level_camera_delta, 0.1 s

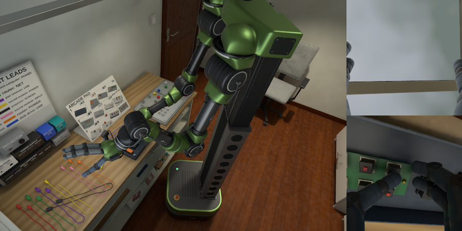R -146 1136 879, -2 99 -13, -12 -13 -98, 13, tips 0 -12 141, 12 17 146, -12 17 146. L -276 618 354, -88 12 -45, 11 99 6, 126, tips 0 75 145, 12 -74 147, -12 -74 147. Base. Camera 1184, 5 72 70, 100 -7 0

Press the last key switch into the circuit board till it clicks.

R502511499499500500508t500491505i500500500m500500500 L498501500500500500500 B500500500
